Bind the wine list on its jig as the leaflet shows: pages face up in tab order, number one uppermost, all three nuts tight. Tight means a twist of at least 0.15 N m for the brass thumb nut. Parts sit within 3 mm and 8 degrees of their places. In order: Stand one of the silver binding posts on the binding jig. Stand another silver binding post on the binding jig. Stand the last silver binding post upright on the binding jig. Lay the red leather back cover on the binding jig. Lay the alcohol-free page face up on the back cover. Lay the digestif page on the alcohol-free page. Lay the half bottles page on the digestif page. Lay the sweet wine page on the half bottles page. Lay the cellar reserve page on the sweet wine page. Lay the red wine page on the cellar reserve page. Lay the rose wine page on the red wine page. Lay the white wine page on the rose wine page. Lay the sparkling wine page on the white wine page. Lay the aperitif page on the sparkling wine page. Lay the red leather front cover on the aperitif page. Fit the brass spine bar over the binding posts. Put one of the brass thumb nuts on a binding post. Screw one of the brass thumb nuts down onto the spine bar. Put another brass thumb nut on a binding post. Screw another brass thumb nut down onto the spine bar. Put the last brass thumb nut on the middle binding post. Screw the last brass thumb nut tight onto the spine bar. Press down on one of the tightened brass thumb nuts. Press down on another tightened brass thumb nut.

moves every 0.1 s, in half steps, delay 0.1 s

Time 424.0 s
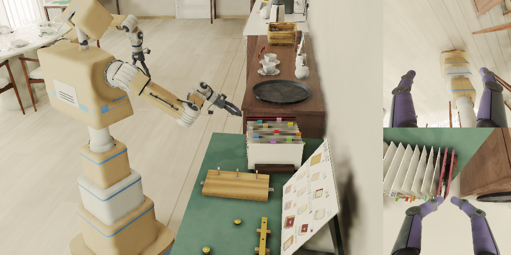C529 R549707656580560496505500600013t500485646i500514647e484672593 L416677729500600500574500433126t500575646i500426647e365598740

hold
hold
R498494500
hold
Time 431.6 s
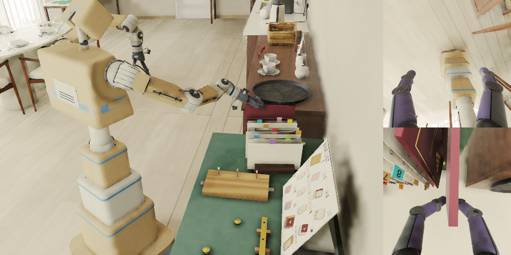C529 R579697659587547489510504599000t500492645i500508646e488664610 L416676729500600500574500433126t500575646i500426647e365598740

R498380500
R496382496
R491384485
R483396465504502496500
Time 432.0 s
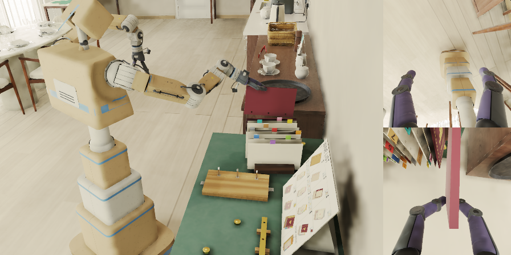C529 R579672659587547489510504599000t500492645i500508646e492656608 L416677729500600500574500433126t500575646i500426647e365598740

R469424436517504489500
R458462413529506484500
R450490397535508481500
R450510397533508482500
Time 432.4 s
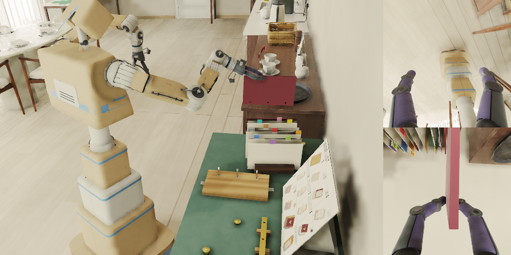C529 R573657646590543493512492599000t500493645i500508646e493657594 L416677729500600500574500432126t500575646i500426647e365598740

R448518395531506484500
R448520395531504486500
R451518399531504486500
R451518401533504486500e443496402
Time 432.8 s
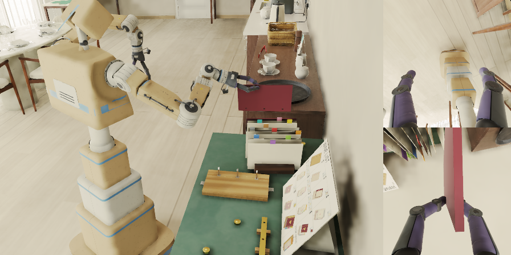C529 R563660625594533499513468594000t500493645i500508646e484661567 L416676729500600500574500433126t500575646i500426647e364598741

R453518405533502486500e416540426
R455518399533504486500e375576435
R456516389531504486500
R456516385531504486500
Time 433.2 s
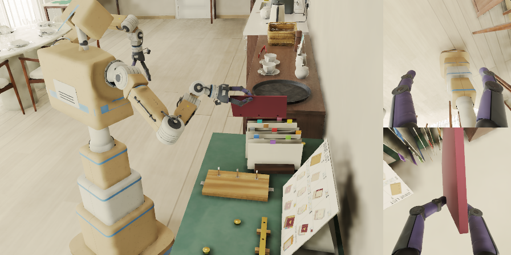C529 R553664606597524505509445583000t500493645i500509646e465669549 L416677729500600500574500433126t500575646i500426647e364598741

R452518385533500486500
R450516393533498486500
R450518397533498488500t500521488i500464476e364498482
R450524397533498488500e365522514
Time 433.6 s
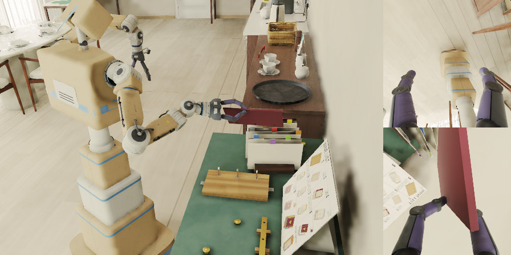C529 R543668582599513510503427568000t500493645i500509646e434667533 L416676729500600500574500433126t500575646i500426647e365598740

R451536401533494488500e380534537
R453548409535492487500e409532543
R456564419539492489500e439526539
R459576429539490489500
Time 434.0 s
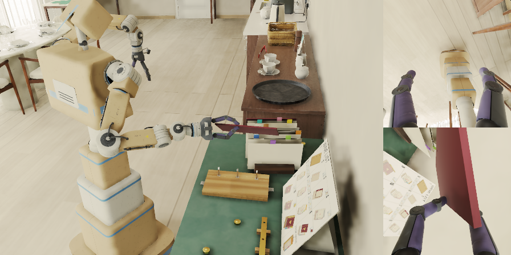C529 R533676562599502515495412548000t500493645i500509647e409672539 L416677729500600500574500433126t500575646i500426647e365598740

R464588448537488487500
R469598462537488489500
R474600474533490492500
R478594480528490494500
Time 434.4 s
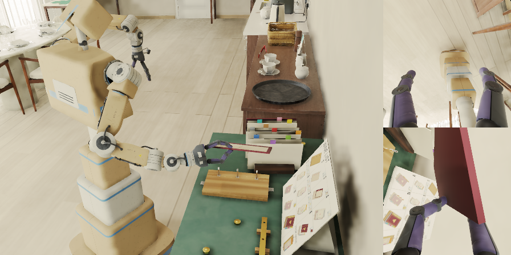C529 R526696549597489521485403520000t500493645i500509647e405679546 L416677729500600500574500433126t500575646i500426647e365598740

R483584483522492494500i500463475
R487574487518494495500
R491564493512496497500
R496552498
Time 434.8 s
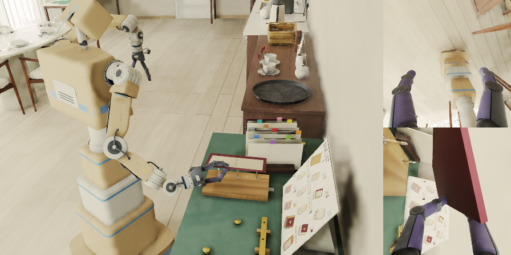C529 R522714546595481524480402502000t500493645i500509647e414686552 L416676729500600500574500433126t500575646i500426647e365598740

R496526500
R496508500
hold
hold
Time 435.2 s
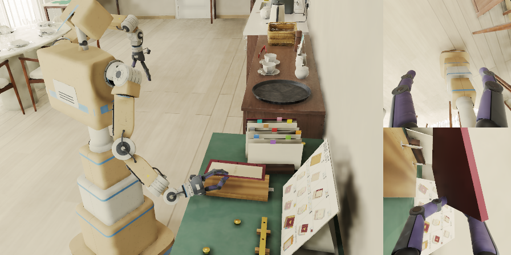C529 R522722545595481525480402500000t500493645i500509647e420689554 L416677729500600500574500433126t500575646i500426647e365598740

hold
hold
hold
R498496498t500520489i500463474
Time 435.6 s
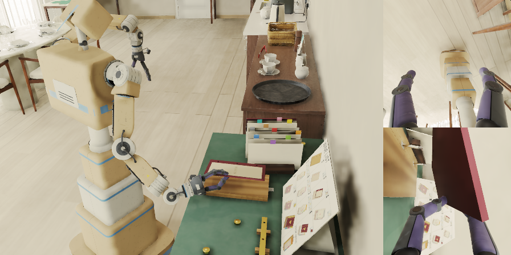C529 R522722545595481525480402500000t500493644i500509647e420689554 L416677729500600500574500433126t500575646i500426647e365598740

R498498498
hold
R498496500
hold
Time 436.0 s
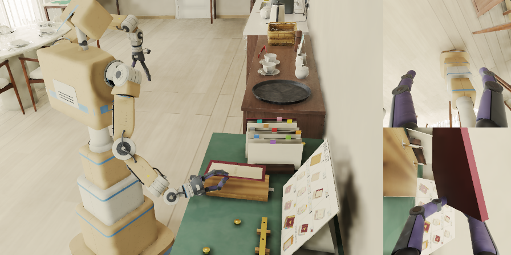C529 R522722545595481525480402500000t500493645i500509647e421689554 L416677729500600500574500433126t500575646i500426647e365598740

R498498500
R496512502502500496500
R495530508501502492500
R497530508
R498522506
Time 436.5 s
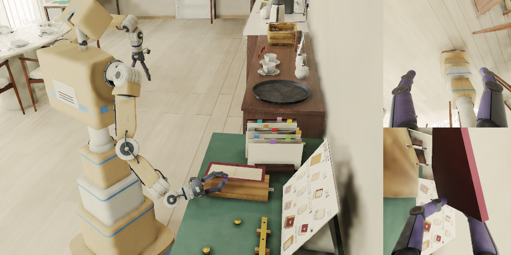C529 R522726546595478524478403500000t500493645i500509647e425690556 L416676729500600500574500433126t500575646i500426647e365598740

R498516502498500502500
R496514500498500504500
R496520498497502508500
R498524500495502512500t500520490i500462473
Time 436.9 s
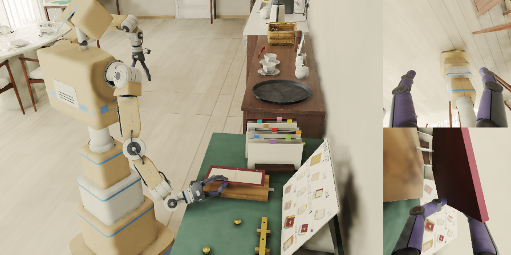C529 R522731546595479524478402501000t500493645i500509647e430691558 L416676729500600500574500433126t500575646i500426647e365598740

R498524500493502515500
R496524500493504517500
R496520498493504519500
R496516498493504521500
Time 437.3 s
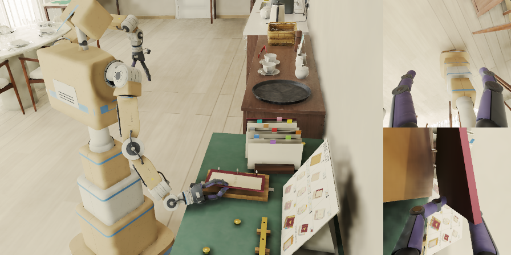C529 R522737546597490523489401506000t500493645i500509647e428691557 L416677729500600500574500433126t500575646i500426647e365598740

R496508500497502514500
R496500500
R498498500500500502500
hold
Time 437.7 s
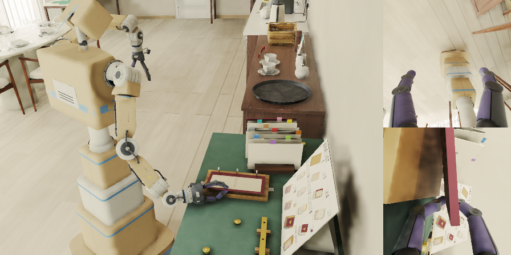C529 R522740546598501522499400509000t500492646i500508646e423690555 L416676729500600500574500433126t500575646i500426647e365598740

hold
Rt500518491i500470481
Rt500507497i500487494
Rt500499500i500501500
Rt500497500i500503500
Rt500495500i500504500
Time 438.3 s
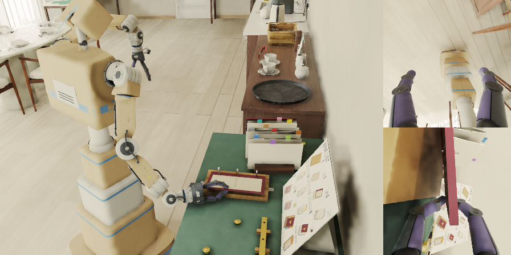C529 R522740546598502521500400509003t500491646i500510647e423689555 L416677729500600500574500433126t500575646i500426647e365598740

Rt500494500i500504500
R496500498t500493500i500504500
Rt500493500i500502500
Rt500493501
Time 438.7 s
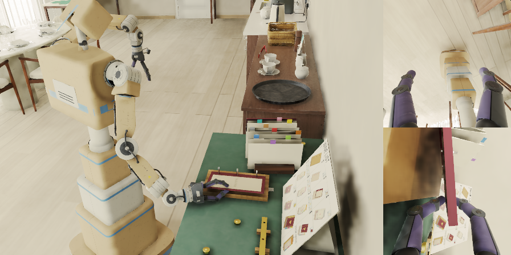C529 R522739547598501521499400509009t500488645i500514647e423689555 L416677729500600500574500433126t500575646i500426647e365598740

Rt500492501
Rt500492501
hold
R494506498500500500500t500492501
R496506498497500512500
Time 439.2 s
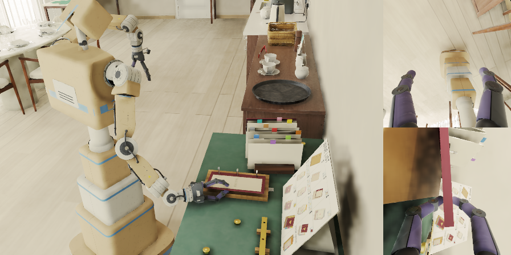C529 R522739547598502521499400509012t500486645i500514647e423689555 L416677729500600500574500433126t500575646i500426647e365598740

R498508498494500529500
R498506498492500535500
R498504498491500537500
R500502500491500537500
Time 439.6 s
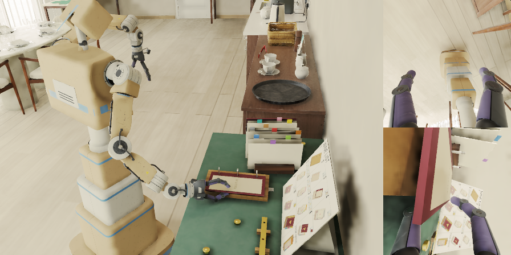C529 R523741546595522521520403514016t500482646i500514647e417685549 L416676729500600500574500433126t500575646i500426647e365598740

R500500502492500535500t500498501
R499502492494500525500t500502500
R495506482497500512500t500504500
R490500473t500505499
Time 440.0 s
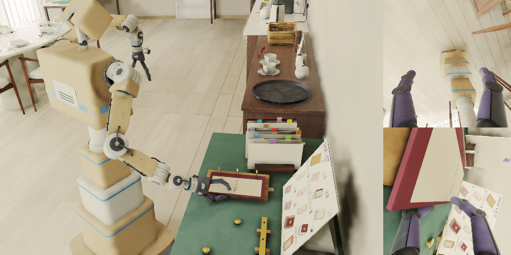C529 R523743545588543519540410519019t500479647i500514647e416678542 L416677729500600500574500433126t500575646i500426647e365598740

R482490469t500505499
R472468480498498498500t500504499
R470450500494498496500
R492452535479496489500
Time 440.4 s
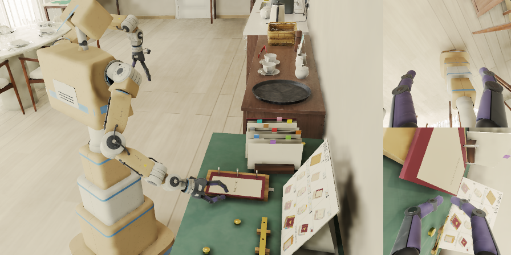C529 R519740540588544519540411520014t500484646i500514647e414675540 L416676729500600500574500433126t500575646i500426647e365598740

R521464571465492483500
R539472591457490481500
R543474597455492481500
R543474597454492479500
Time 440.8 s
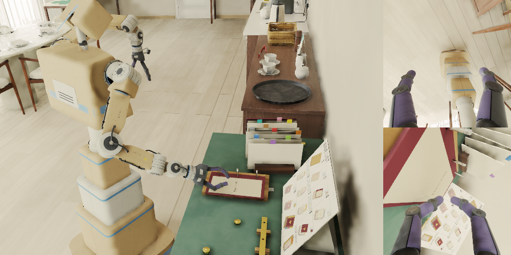C529 R524732555592538513529416545013t500485646i500514647e410677542 L416677729500600500574500433126t500575646i500426647e365598740

R543474599453494481500
R541474601451494484500
R540478603451496484500
R538482604451496484500
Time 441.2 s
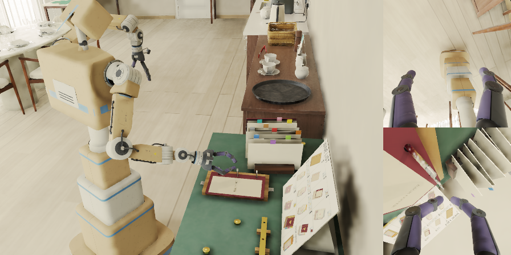C529 R534727576595529506516434573013t500485646i500514647e416687552 L416676729500600500574500433126t500575646i500426647e365598740

R536486604451498486500
R531490602451500488500
R530494606449500488500
R528496604449502490500
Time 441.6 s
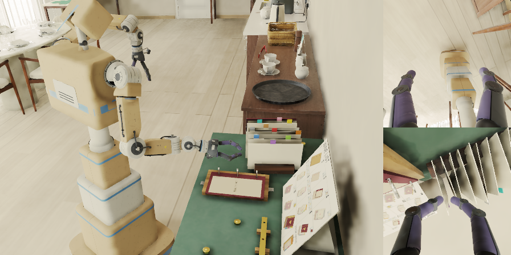C529 R542725599598520498510463592013t500485646i500514647e425697570 L416677729500600500574500433126t500575646i500426647e365598740

R523498601451502490500
R518498587459502491500
R513500567469502494500
R505500538482502497500
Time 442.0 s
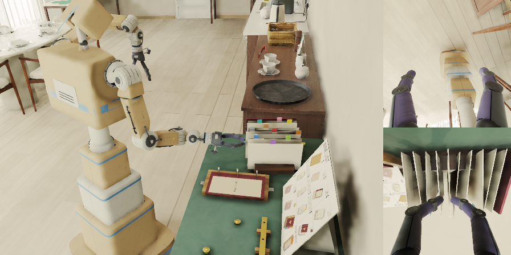C529 R548725618599511491509494599013t500485646i500514647e435700591 L416677729500600500574500433126t500575646i500426647e365598740

R501498514
R498496500
hold
R498496500500500502500
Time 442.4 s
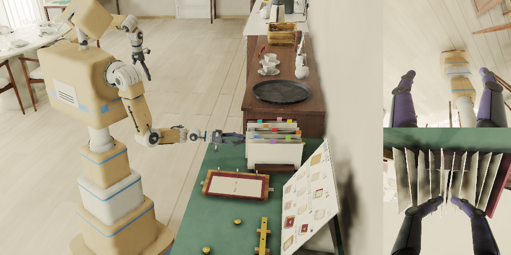C529 R548726622599510490510500599013t500485646i500514647e438700597 L416676729500600500574500433126t500575646i500426647e365598740

R508484503507498510500
R519470507515496515500
R526470504513498515500
R528478502509498509500
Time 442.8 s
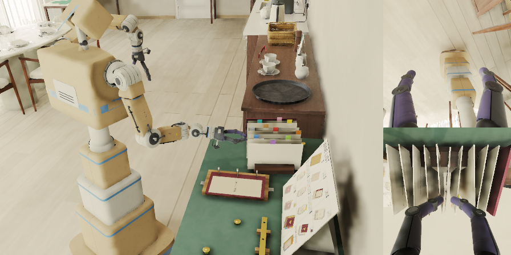C529 R551722623598518492509494599013t500485646i500514647e439700595 L416676729500600500574500433126t500575646i500426647e365598740

R528482500
R524480494
R512470493
R501460492
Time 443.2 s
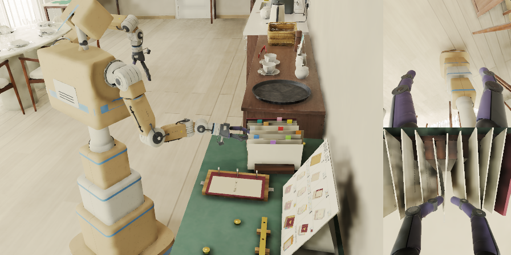C529 R557719622598521493509492599013t500485646i500514647e443699595 L416677729500600500574500433126t500575646i500426647e365598740

R495470492
hold
R498496500500500500500
R498498500
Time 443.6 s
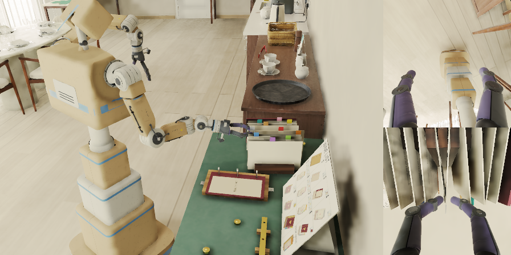C529 R557715621598521493508492599013t500485646i500514647e444699593 L416676729500600500574500433126t500575646i500426647e365598740

hold
hold
hold
hold
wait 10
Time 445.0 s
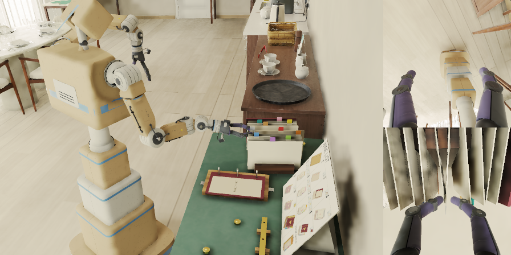C529 R557715621598521494508492599013t500485646i500514647e444699593 L416676729500600500574500433126t500575646i500426647e365598740

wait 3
Rt500505500i500495500
hold
Rt500505500i500494500
Rt500505500i500494500
Rt500505500i500494500
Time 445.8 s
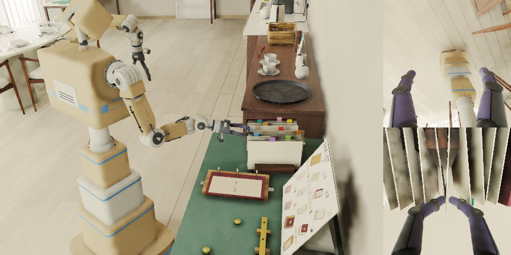C529 R557715621598521494508492599004t500489646i500510647e444699593 L416676729500600500574500433126t500575646i500426647e365598740

Rt500505500
Rt500507497i500488494
Rt500516490i500475484
Rt500523485i500464474
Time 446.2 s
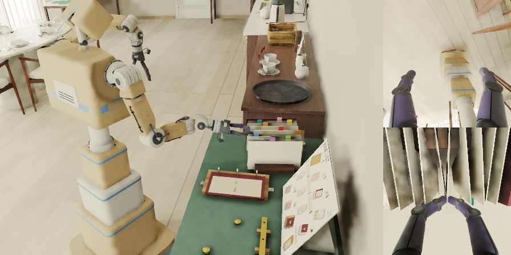C529 R557715621598521493508492599000t500493647i500507648e444699593 L416676729500600500574500433126t500575646i500426647e365598740

Ri500466476
Rt500523486i500466477
hold
hold
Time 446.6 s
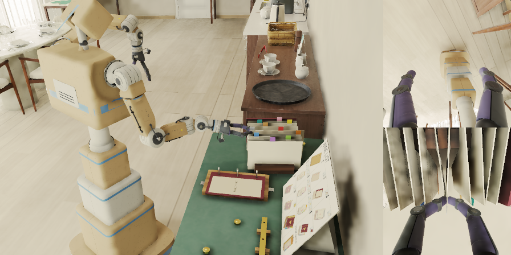C529 R557715621598521494508492599000t500494645i500506646e444699593 L416676729500600500574500433126t500575646i500426647e365598740

hold
hold
hold
R498486498
R496460496
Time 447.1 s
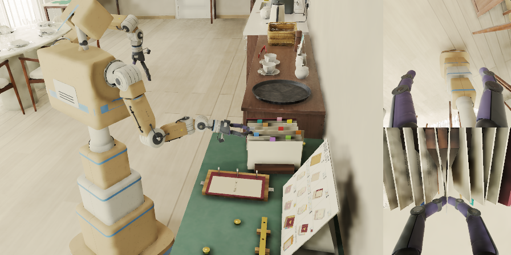C529 R557715621598521494508492599000t500494645i500506646e444699593 L416676729500600500574500433126t500575646i500426647e365598740

R496434496500500498500
R498412496499502492500
R498396498499502484500
R498390500499502480500
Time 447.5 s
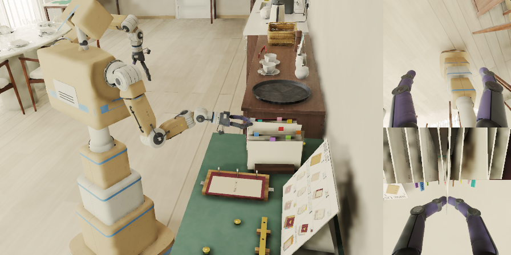C529 R557700621598518493509492599000t500494645i500506646e445699592 L416676729500600500574500433126t500575646i500426647e365598740

R498386500498502476500
R496386500498502476500
R494386496498502474500
R487392487498502472500
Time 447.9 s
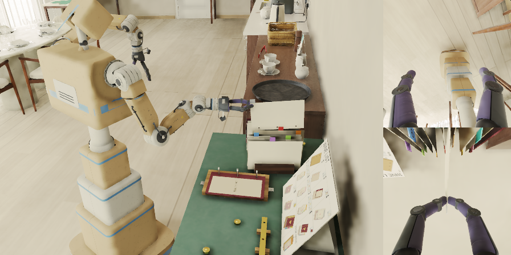C529 R557676621600502492508492599000t500494645i500506646e448697593 L416677729500600500574500433126t500575646i500426647e365598740

R476408472504502474500
R458440451520500478500
R443472432535496483500
R434504421541492489500
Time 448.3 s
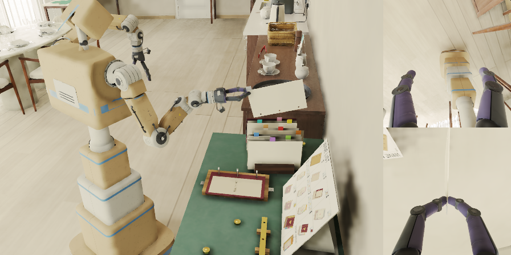C529 R551660613599487491507481598000t500494645i500506646e448697589 L416677729500600500574500432126t500575646i500426647e365598740

R432522415541492491500
R432530415539492491500
R432534417537494491500
R432536417537492491500e413456406
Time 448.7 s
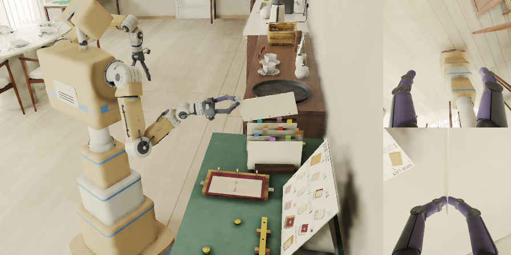C529 R537665595598483493499453589000t500494645i500506646e432696569 L416676729500600500574500433126t500575646i500426647e365598740

R434540419537492491500e418448416
R436548418540492493500
R438554424540492493500
R440562426542490493500
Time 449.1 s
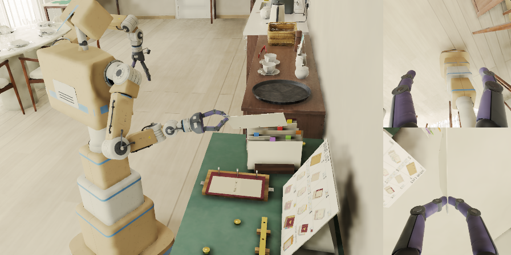C529 R523675578598481494491431572000t500494645i500506646e413685551 L416676729500600500574500433126t500575646i500426647e365598740

R445570432542490493500
R449580438542490493500
R454584443540490493500
R458588449540490493500
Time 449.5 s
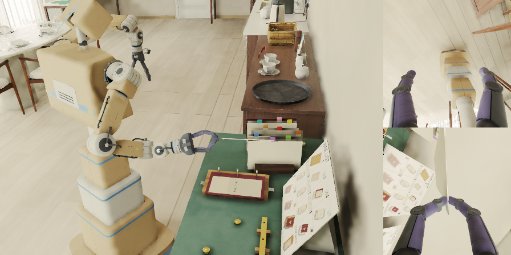C529 R512691564597478495483414547000t500494645i500506646e400679548 L416676729500600500574500433126t500575646i500426647e365598740

R463588455538490493500t500522487i500465475
R465590458534490496500
R469582464528492496500
R476574472524494496500
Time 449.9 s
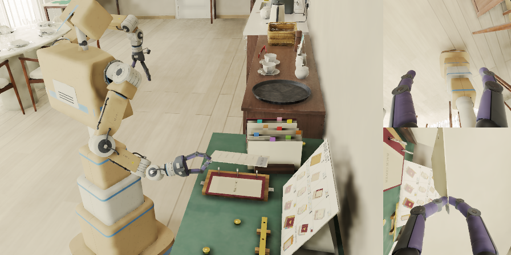C529 R504710555597475497476405522000t500494645i500506646e398684556 L416677729500600500574500433126t500575646i500426647e365598740

R482568477520496499500
R489556487510498499500
R494544494
hold
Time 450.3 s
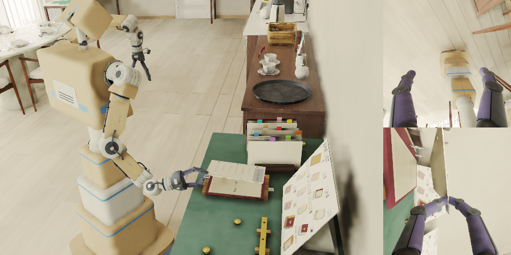C529 R501724551596474497474404511000t500494645i500506647e404691565 L416677729500600500574500433126t500575646i500426647e365598740

R498504500
hold
hold
R498496500
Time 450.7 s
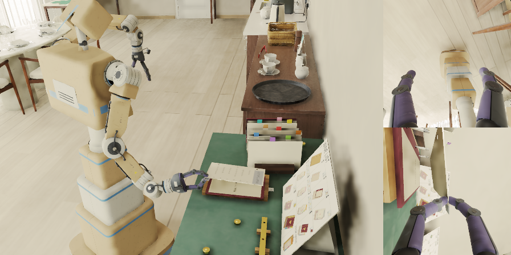C529 R501726551596474497474404511000t500494645i500506647e406693568 L416676729500600500574500433126t500575646i500426647e365598740

hold
hold
hold
hold
hold
